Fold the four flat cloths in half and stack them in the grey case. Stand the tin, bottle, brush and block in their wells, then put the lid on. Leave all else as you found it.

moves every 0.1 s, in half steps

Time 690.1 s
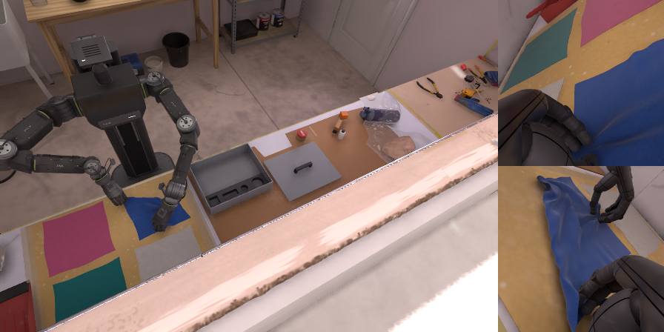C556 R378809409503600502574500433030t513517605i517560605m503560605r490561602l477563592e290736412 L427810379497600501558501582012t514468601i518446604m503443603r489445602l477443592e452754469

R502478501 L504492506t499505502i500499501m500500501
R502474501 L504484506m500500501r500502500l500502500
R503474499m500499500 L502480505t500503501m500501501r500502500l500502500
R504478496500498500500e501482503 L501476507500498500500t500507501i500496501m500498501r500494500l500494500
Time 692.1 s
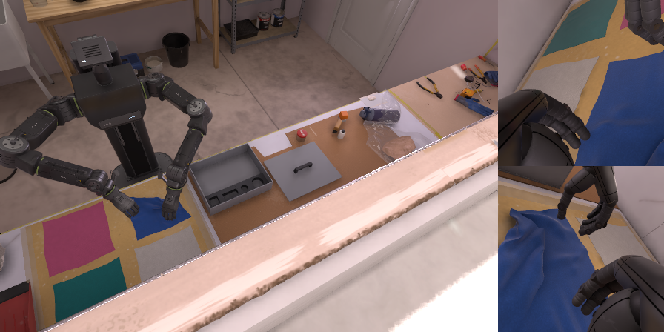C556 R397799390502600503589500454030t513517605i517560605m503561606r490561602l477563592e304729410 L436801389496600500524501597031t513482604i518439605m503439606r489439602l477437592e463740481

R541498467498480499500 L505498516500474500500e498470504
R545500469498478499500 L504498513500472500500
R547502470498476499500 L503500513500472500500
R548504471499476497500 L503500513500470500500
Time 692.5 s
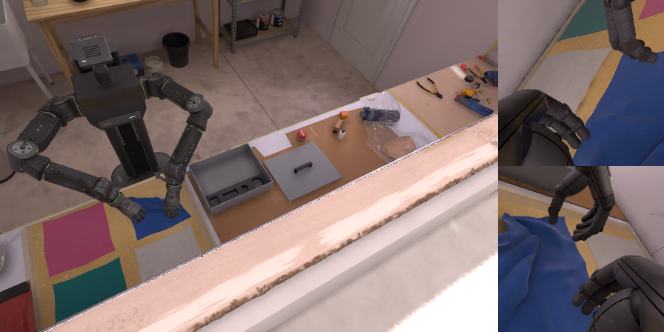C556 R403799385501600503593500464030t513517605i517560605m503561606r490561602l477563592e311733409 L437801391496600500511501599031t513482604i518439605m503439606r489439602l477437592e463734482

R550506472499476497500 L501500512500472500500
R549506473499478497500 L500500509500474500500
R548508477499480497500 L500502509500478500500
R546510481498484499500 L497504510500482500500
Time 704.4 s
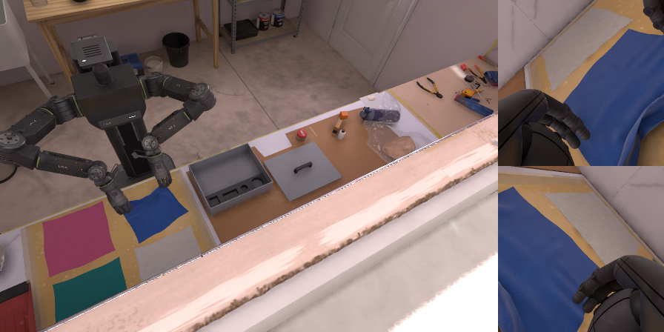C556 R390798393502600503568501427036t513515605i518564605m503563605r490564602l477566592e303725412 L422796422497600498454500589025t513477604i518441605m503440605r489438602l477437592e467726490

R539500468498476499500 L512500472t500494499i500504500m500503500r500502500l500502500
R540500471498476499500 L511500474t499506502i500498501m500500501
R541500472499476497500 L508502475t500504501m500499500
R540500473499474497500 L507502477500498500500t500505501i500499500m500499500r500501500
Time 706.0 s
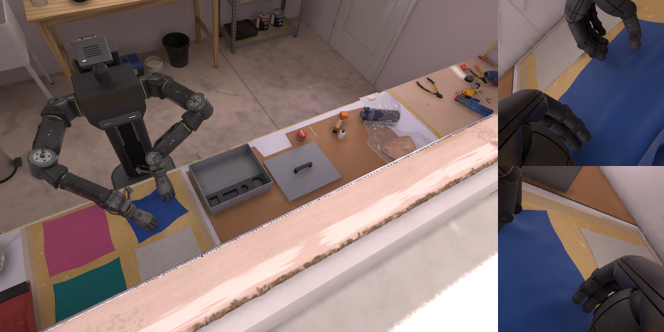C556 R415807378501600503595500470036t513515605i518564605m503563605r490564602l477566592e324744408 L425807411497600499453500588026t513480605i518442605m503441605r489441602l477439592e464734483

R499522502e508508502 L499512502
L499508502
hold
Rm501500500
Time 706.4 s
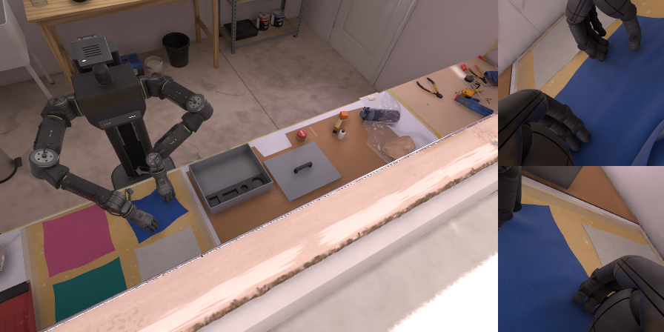C556 R415809378502600503595499470036t512515605i518564605m503563605r490564602l477566592e325744408 L425809411497600498453500588026t513480605i518442605m503441605r489441602l477439592e464735482

hold
Rm501501500
hold
L499500502
L497500505
L495500511
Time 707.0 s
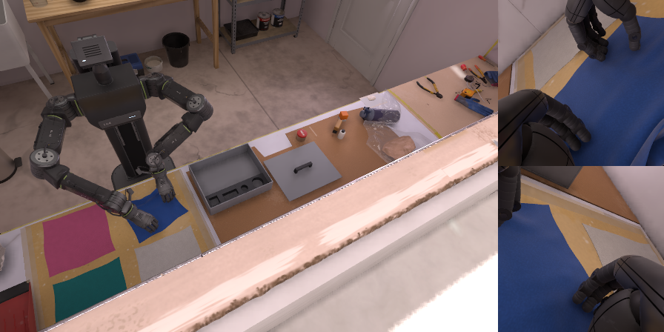C556 R415809378501600503595500470036t513515604i518563605m504563605r490564602l477566592e325744408 L425809411497600498453500588026t513480605i518442605m503441605r489441602l477439592e464735483

R500508500501502498500m499501501 L490500515e498496499
R499508497 L488500519t500501499e501492503
R499508497501504498500 L486500522
R500508496 L483500525
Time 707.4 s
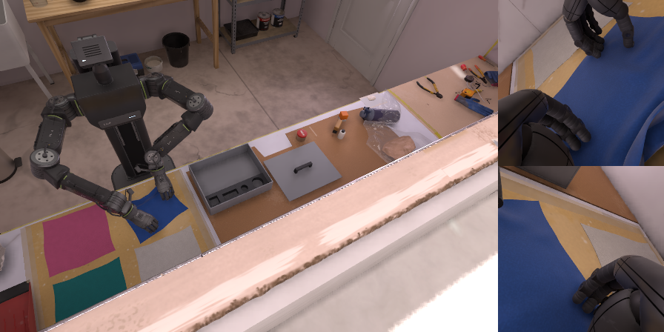C556 R415809378502600503595499469037t513514605i518563605m503563605r490564602l477566592e325744408 L424809414497600498453500588026t513480604i518442605m503441605r489441602l477439592e464734483

R500510496500504500500t500502500 L482500527
R500510496500504500500m500502501 L482500527t500496500i500502500m500501500r500504500l500505500
R500510496498504499500 L484500528t501489498i500506499m500503499r500505500l500506500
R501510494498504499500t499503500 L484500528t501482495i500509497m500505498
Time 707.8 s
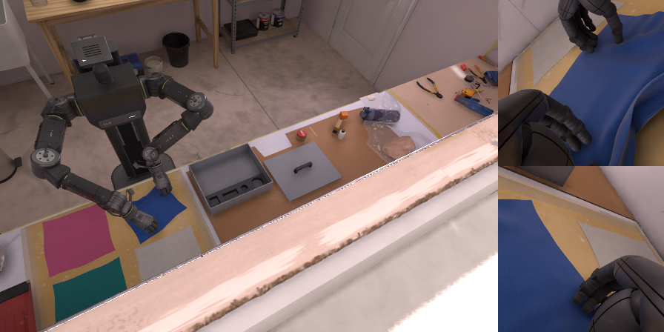C556 R415809377502600503594499467037t514513605i518563605m503563605r490564602l477566592e326744409 L420809419497600498453500588017t513473603i518446605m503443604r489445602l476444592e465734483

R501510494500504500500t498504500 L484500528t501487496i500507498m500505499r500504500l500503500
R501512494500504500500m500503501 L484502528500502500500t499510502i500494501m500497501r500495500l500495500
R500512496501504498500 L484502528
R500512496501504498500t498504499 L483500529t499513504i500493502r500495500e498498499
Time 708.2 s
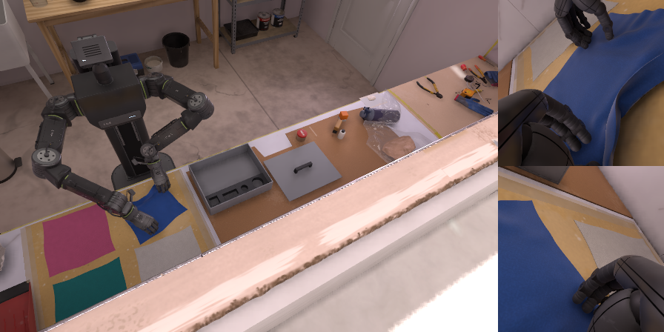C556 R416809376502600503594499465037t514514605i518563605m504563605r490564602l477566592e327744409 L418809423497600498453501588020t513475603i518444605m503442605r489442602l476441592e465734484

R501512494501504498500t498505499 L482500527e498494499
R501512494500504500500m499503501 L482502527e500494500
R500512496500504500500 L482502527e500496500
R500512496500504500500t498503500 L484502528
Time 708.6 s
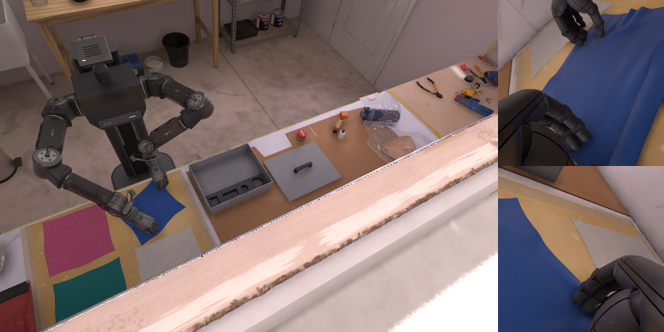C556 R416810375502600503593499463034t512516604i518563605m504562605r490564602l477566592e327744409 L415809428497600498454501589024t513477604i518441606m503440605r489441602l476439592e465733484

R498512495500504500500t499502500m499504501 L486502524t500503500
R498514495m499505502 L487502521t500504500m500501500
R498514495t499502501 L490502515t500504500e496492496
R498514495500502500500 L493502510t500504500m500502500e494488495
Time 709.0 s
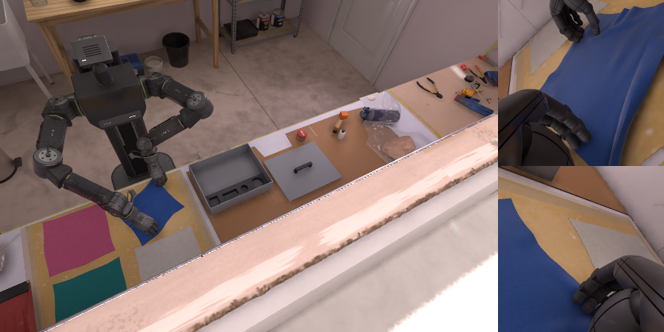C556 R416809375502600503592499462035t513516604i518563605m503563605r490564602l477566592e328744409 L413809431497600498453501588028t513481604i518441606m503440605r489441602l476439592e465733484

Rt499502501 Le496492496
Rm499505501 Lt500499500m500503500
Rt498502500
Lm500503500
Rt497501499 Lm500503500
Rm500504501
R498514499 Lm500503500
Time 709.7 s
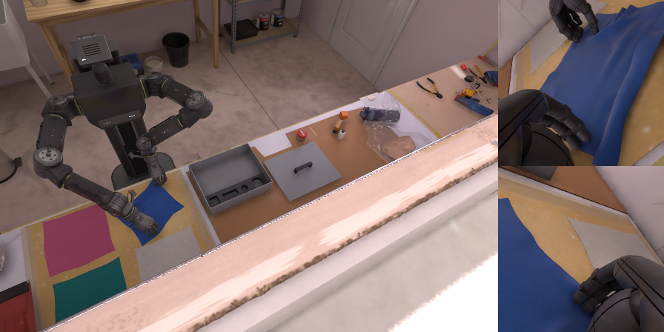C556 R416809375502600503592499461036t513515604i518563605m503564605r490564602l477566592e328744409 L413809431498600498454501589027t513480604i518441606m503441606r489441602l476439592e464732483

hold
R497512501 Lm500503499
R497502501t497501500 L499498502
R499488502 L501492503499500502500t500501500i500499500m500502499r500499500l500499500
R499478502 L501486503
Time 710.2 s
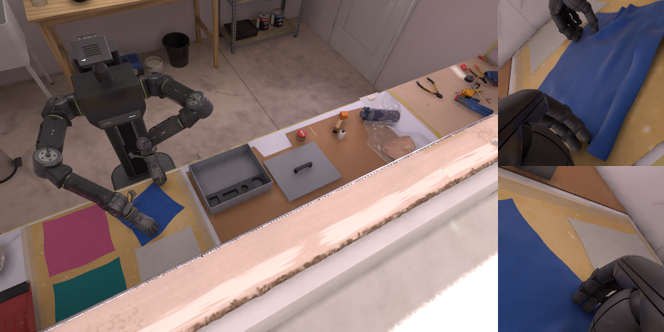C556 R416809374502600503592499461035t511516604i518563605m503565605r490564602l477566592e328744409 L413809431497600498454501589026t513480604i518441606m504443605r489441602l476439592e464732483

R498470504t500500501m500503501 L499482502t500502500i500498500m500497500r500498500l501498500
R495468506t502499500m500498499 L498478504m500496501
R493472505t502499500m500496499 L496476503t500502500i500498500m500496501r500498500l500498500e496480504
R487478507500504500500 L497478501e492474503
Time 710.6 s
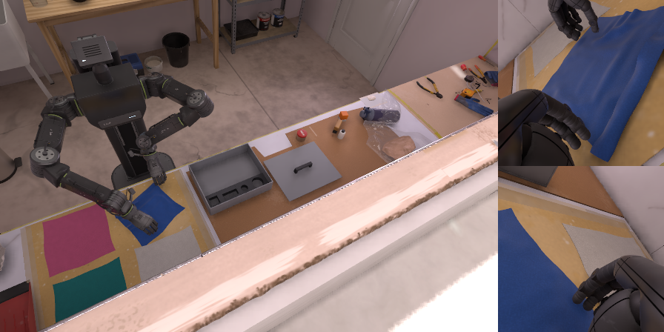C556 R416805375503600503592499461036t512516604i518563605m503565605r490564602l477566592e326741409 L413806432497600497453501589031t513482604i518439606m503439605r489439602l477437592e464730485

R479482510500506500500t501500500i500499500m500497500r500499500l500499500 L496482498500498500500m500499500e487472498
R470484514501508498500 L496486498500496500500e485474495
R462486517503510499500 L495490497500490500500e481478488
R456488520503512499500 L494492499500486500500e478476486
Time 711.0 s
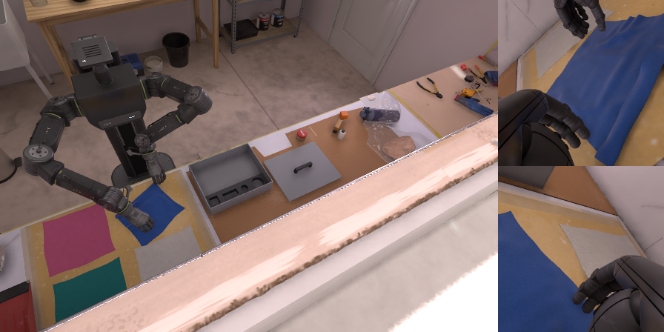C556 R412802376503600503590498457035t513516604i518563605m503563605r490563602l477565592e322737409 L412804431497600497452501587032t513483604i518438606m503439605r489438602l477436592e462725484

R451490522503514499500 L492492498499480502500e473478482
R446492527503514499500t500501500 L490492497499476502500e466472478
R443492527502514501500t501500500r500499500l500499500 L491494495499474502500e461468476
R443492527504512502500t500505500i500497500m500498500 L491494495499472502500e454464476
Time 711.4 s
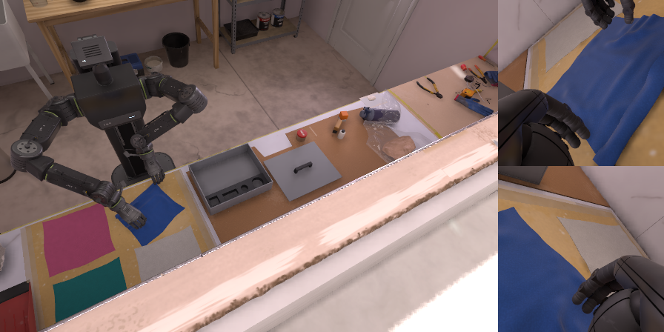C556 R405801379504600504587498451034t513516604i518562605m503562605r490563602l477565592e314732409 L411803431496600497443500582033t513483604i518438606m503439605r489438602l477436592e457721481

R445494528504510502500t500500501i499500500m500499500 L490496497499472502500e451464477
R448496527502508501500t499500500i499500500 L488496496499472502500e453468478
R450498528t500499500i500501500 L488496496499474502500e457476478
R452500529e446510504 L487496495499478502500e461482480
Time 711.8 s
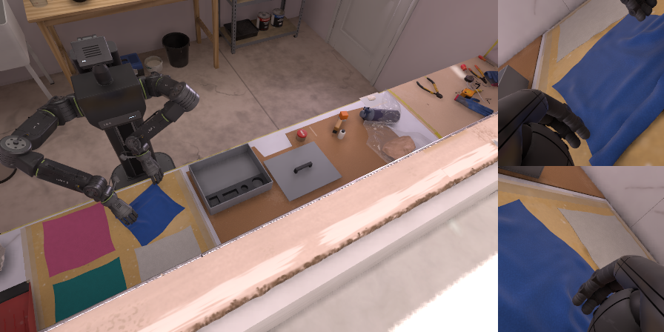C556 R395800384504600505584499446032t512517605i517562605m503561605r490562602l477564592e305728411 L409802429495600495429500570033t513483604i518438606m503439605r489438602l477436592e449715477

R451502531502502501500e440524503 L487498495499482502500e466486483
R450504533 L485500495e471492486
R450508533 L485504495
R456510529 L487512495
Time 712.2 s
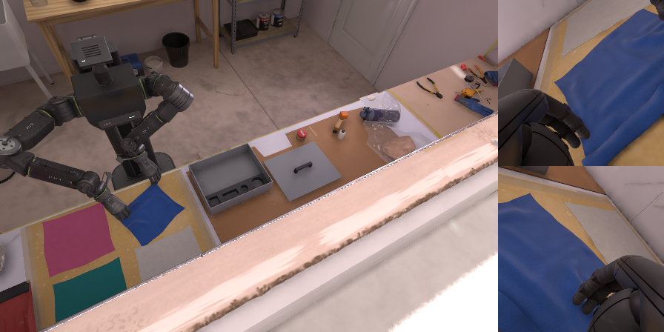C556 R387801389504600505583499445032t513517605i518562605m503561605r490562602l477564592e295731411 L407802428495600495424500565033t513483604i518438606m503439605r489438602l477436592e444713475

R464514527 L487518498
R478516518 L494522499
R487520512 L497520501
R495524506 L499520502
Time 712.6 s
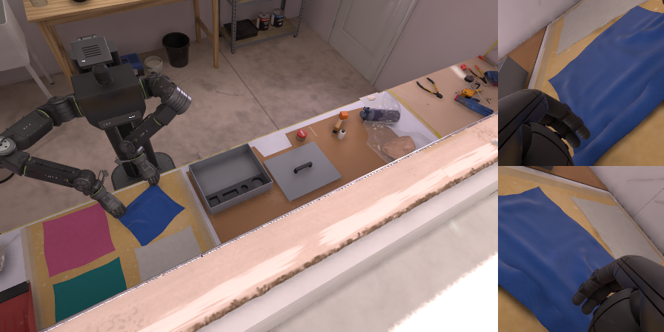C556 R382804392504600505584500445032t513517605i518562605m503561605r490562602l477564592e291733412 L405805427495600495424500565033t513483604i518438606m503439605r489438602l477436592e443716473

R498526504 L501518503
R501524503 L501514503
R501520503 L501510503
hold
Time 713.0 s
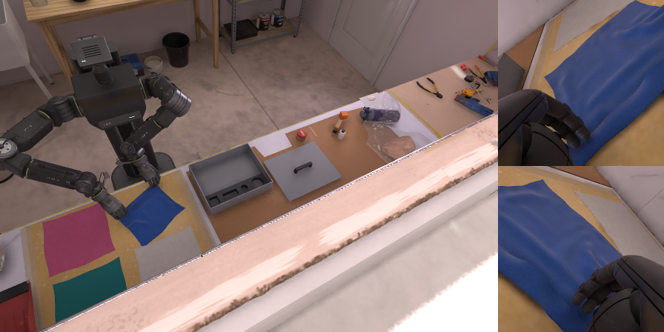C556 R382808392504600506584500445032t513517605i518562605m503561605r490562602l477564592e291735412 L405808427495600495424500565033t513483604i518438606m503439605r489438602l477436592e443718471

hold
hold
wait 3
L499496502498498499500
L499490502
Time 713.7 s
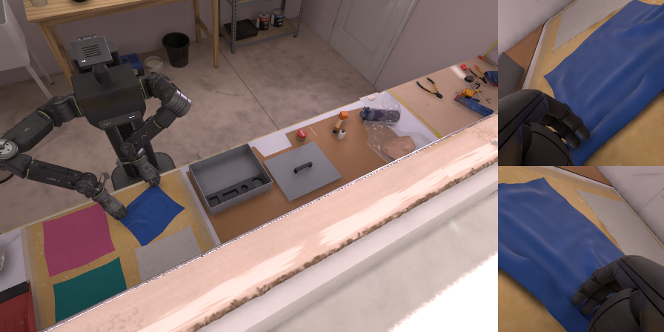C556 R382808392504600506584500445032t513517605i518562605m503561605r490562602l477564592e291736412 L405808427495600495424500565033t513483604i518438606m503439605r489438602l477436592e443718471

L499484502
L502482501
L506482496
L513486493
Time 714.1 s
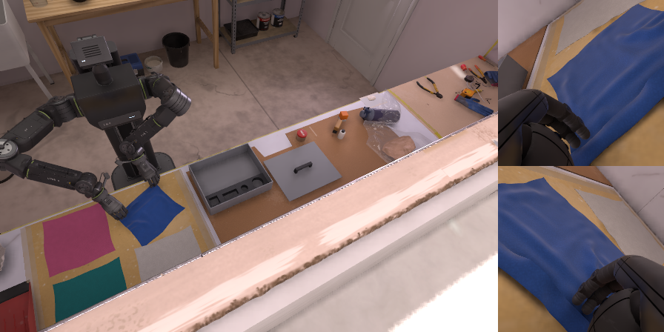C556 R381808392504600506584500445032t513517605i518562605m503561605r490562602l477564592e291736412 L405806427495600494423500564033t513483604i518438606m503439605r489438602l477436592e443716472

L514494489
L513506491e503502499
L510514494
L505518498
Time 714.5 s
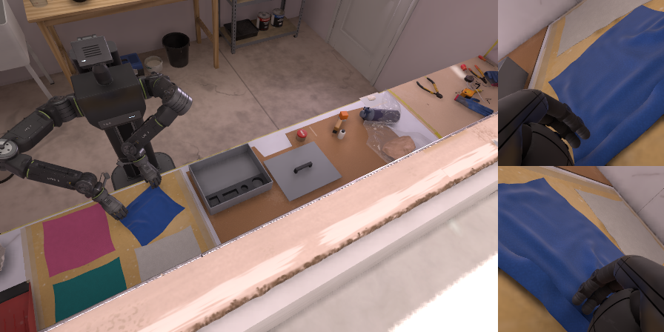C556 R382808392504600506584500445032t513517605i518562605m503561605r490562602l477564592e291736411 L407806425495600494423500564033t513483604i518438606m503439605r489438602l477436592e444716472

L502516501
L501514503
hold
hold
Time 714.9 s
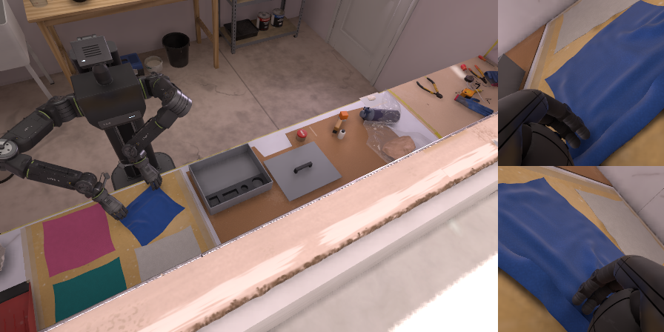C556 R382808392504600506584500445032t513517605i518562605m503561605r490562602l477564592e291736411 L408809425495600494423500564033t513483604i518438606m503439605r489438602l477436592e443718471

hold
hold
Rt500506500i500495500m500495500r500494500l500495500 Lt500495500i500506500m500505500r500505500l500505500
hold
Rt500505500i500495500m500494500r500494500l500495500 Li500506500m500506500r500505500l500505500
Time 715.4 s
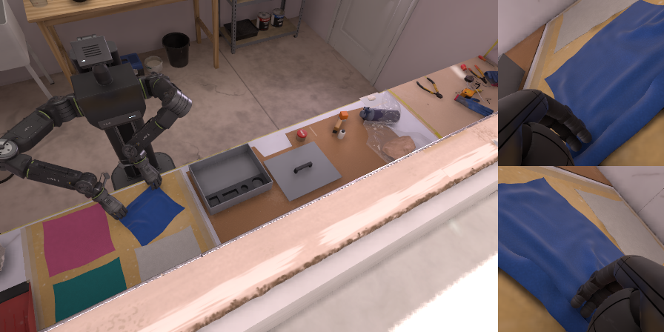C556 R382808392504600506584500445024t513521605i518558605m503558605r490558603l477560592e291736411 L408809425495600494423500564025t513480604i518443606m503442606r489441602l477440592e443718471

Rt500505500i500495500m500494500r500494500l500495500 Lt500496500i500506500m500506500r500505500l500505500
Rt500504500i500495500m500494500r500494500l500495500 Li500506500m500506500r500505500l500505500
Rt500505500i500495500m500494500r500494500l500495500 Lt500496500i500506500m500506500r500505500l500505500
Rt500505500i500495500m500494500r500494500l500495500 Lt500496500i500506500m500506500r500505500l501505500
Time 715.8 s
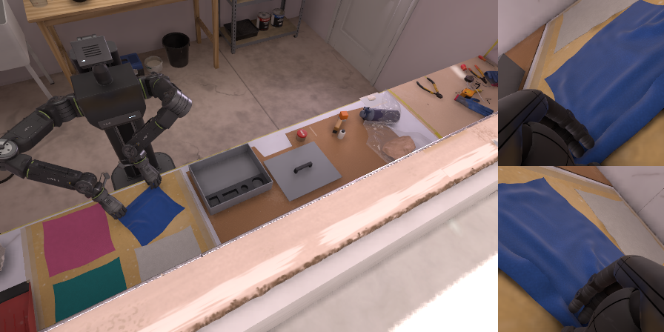C556 R382808392504600506584500445011t513527605i518552605m503550606r490550603l477553592e291736411 L408809425495600494423500564013t513475604i518450606m503450606r489448602l476447592e443718471

Rt500505500i500495500m500494500r500494500l500495500 Lt500496500i500507499m500506499r500505500l501505500
Rt500505500i500494500m500494500r500494499l500495500 Lt500496500i500507499m500506499r500505500l500505500
Rt500505500i500494500m500494500r500494499l500495500 Lt500496500i500506499m500505500r500505500l500505500
Rt500505500i500494500m500494500r500494500l500495500 Lt500496500m500504500r500505500l500505500
